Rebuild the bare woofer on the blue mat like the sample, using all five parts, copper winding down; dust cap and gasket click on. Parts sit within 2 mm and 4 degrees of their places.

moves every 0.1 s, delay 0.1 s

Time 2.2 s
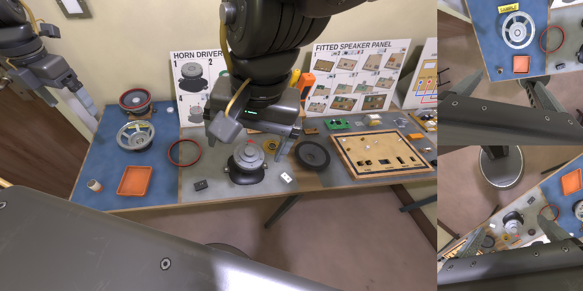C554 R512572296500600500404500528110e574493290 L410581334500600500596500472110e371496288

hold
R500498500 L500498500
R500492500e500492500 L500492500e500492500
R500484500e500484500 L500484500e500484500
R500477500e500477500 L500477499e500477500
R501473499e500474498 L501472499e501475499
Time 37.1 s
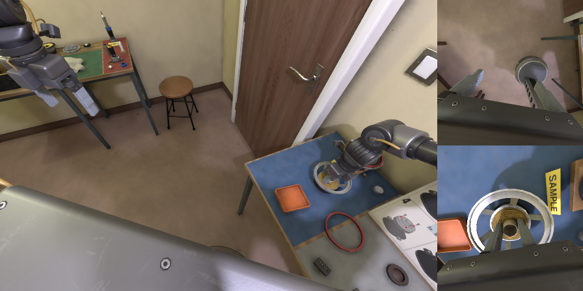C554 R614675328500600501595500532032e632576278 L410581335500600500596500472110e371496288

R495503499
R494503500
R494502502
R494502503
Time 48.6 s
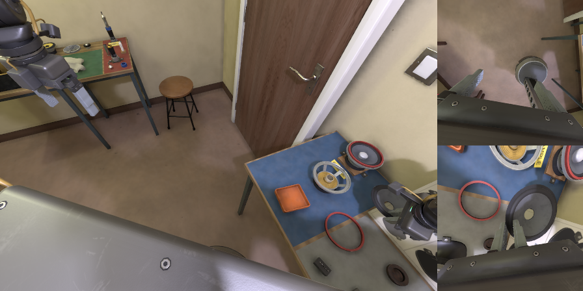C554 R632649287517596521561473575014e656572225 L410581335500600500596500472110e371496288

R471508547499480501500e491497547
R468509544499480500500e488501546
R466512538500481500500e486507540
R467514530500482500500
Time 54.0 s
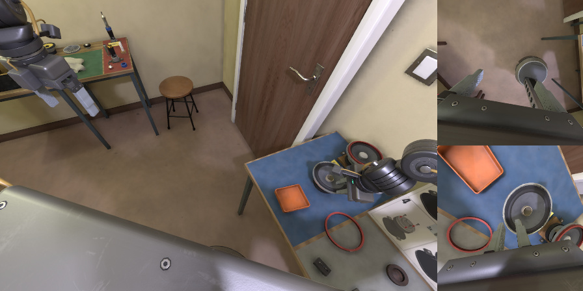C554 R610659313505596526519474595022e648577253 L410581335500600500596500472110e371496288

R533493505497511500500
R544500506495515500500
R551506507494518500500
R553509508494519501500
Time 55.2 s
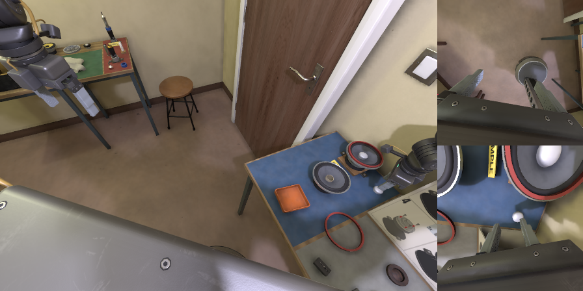C554 R661667320508600501573493568041e642576265 L410581335500600500596500472110e371496288

R511505502
R504503501
R501501500500500500500
hold
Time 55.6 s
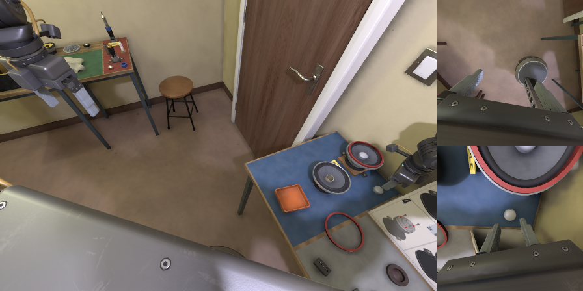C554 R666669321508600499578495563041e637577271 L410581334500600500596500472110e371496288

hold
hold
hold
R500508500
R501518499
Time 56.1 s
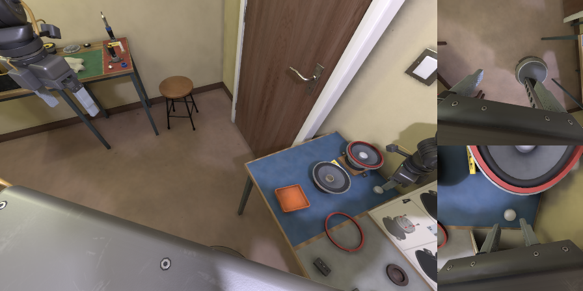C554 R666669321508600499578495563041e637577271 L410581335500600500596500472110e371496288

R501527499
R502530500
R502526500500500499500e477518519
R501520500e478515517
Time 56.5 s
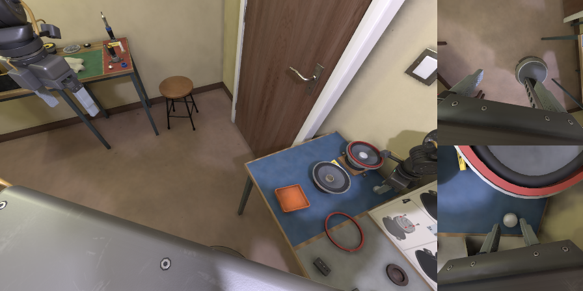C554 R667680320507600499578495563041e631583276 L410581335500600500596500472110e371496288

Re487508510
Re494504505
R501500500500500500500e499499501
R500501500500500500460e500500501
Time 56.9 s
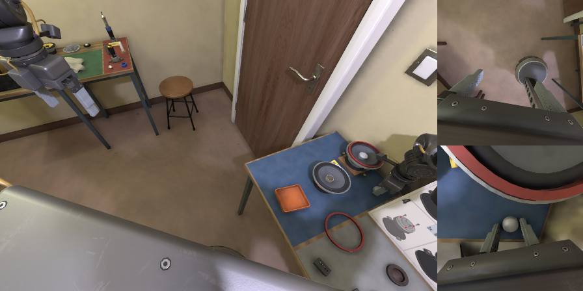C554 R667683320508600499578494563041e625587280 L410581335500600500596500472110e371496288

Re501499500
R500501500500500500500e502499499
Re502499499
hold
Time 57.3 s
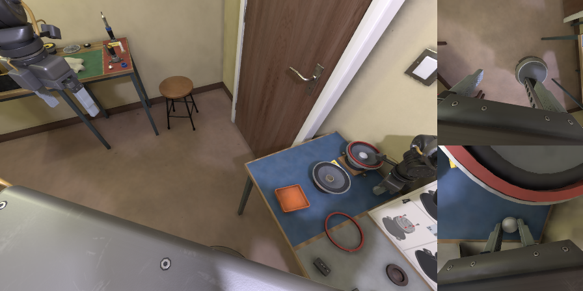C554 R667684320508600499578495563032e625587280 L410581335500600500596500472110e371496288

hold
hold
hold
R499491500
R498481500e525480485
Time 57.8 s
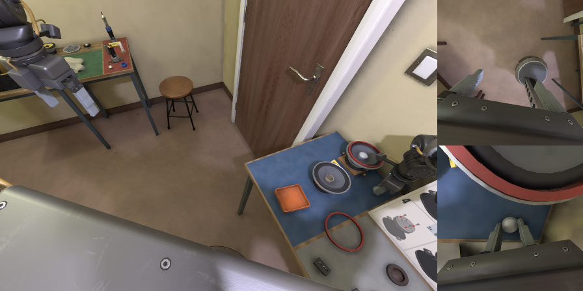C554 R667684320508600499578495563032e626586280 L410581335500600500596500472110e371496288

R495472501e529473481
R489471500
R480470502
R471470504
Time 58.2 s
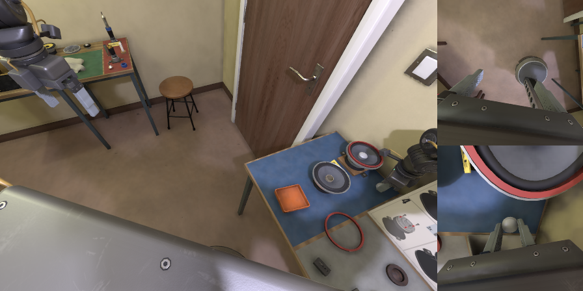C554 R665675321508600499577494563032e635578273 L410581335500600500596500472110e370496288

R462475506
R456480506
R451486507
R447490508e495492510
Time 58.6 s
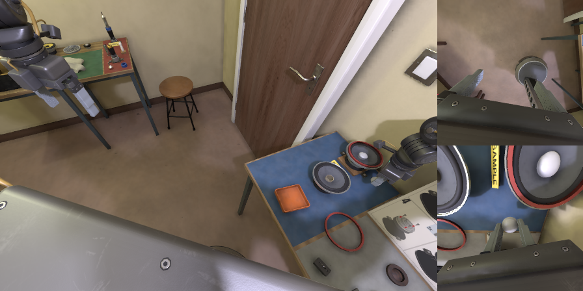C554 R651665323509600499578494563032e640572269 L410581335500600500596500472110e371496288

R443494508e491489516
R442496508e487491520
R445500507e484493522
R450503507e483495521
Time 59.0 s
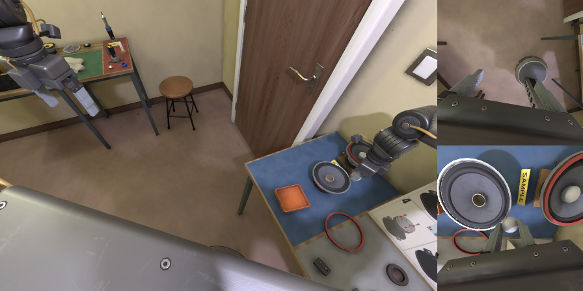C554 R630661326509600499577494563032e638568274 L410581335500600500596500472110e371496288

R464506505e486498516
R475506503e489504511
R488505501
R496503500
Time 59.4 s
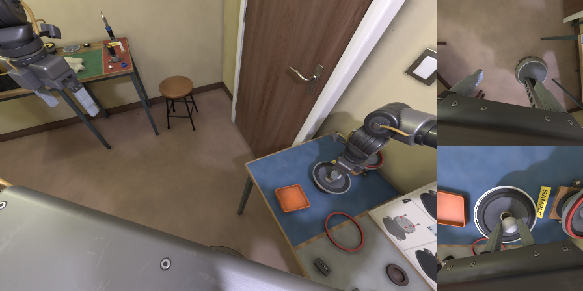C554 R614663328508600498578494563032e632568281 L410581334500600500596500472110e371496288

hold
hold
hold
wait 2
R500501500501500501500
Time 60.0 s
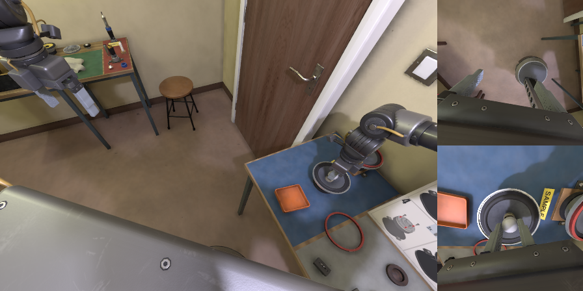C554 R613664329508600498578495563032e631569281 L410581335500600500596500472110e371496288

R500504500502500502500
R500506500502500502500
R500506500
R500506500
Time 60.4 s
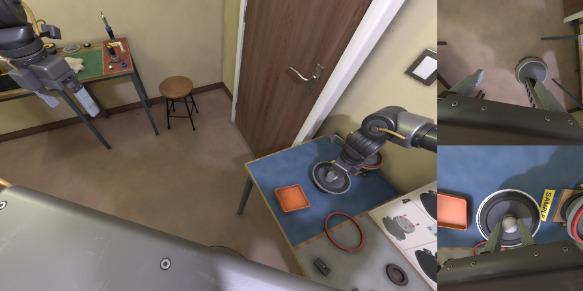C554 R613665329506600500578495563032e632570280 L410581335500600500596500472110e371496288

R500506500
R500506500
R500506500
R500506500
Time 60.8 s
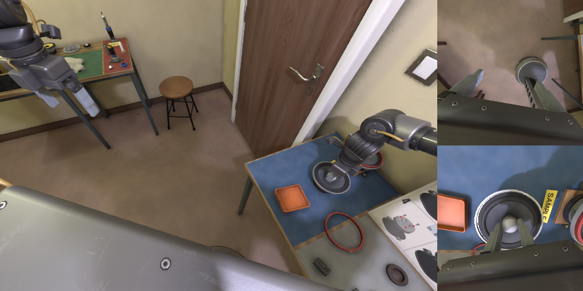C554 R613668329506600500578495563032e632571280 L410581335500600500596500472110e371496288

R500506500
R500506500
R500507500
R500506500
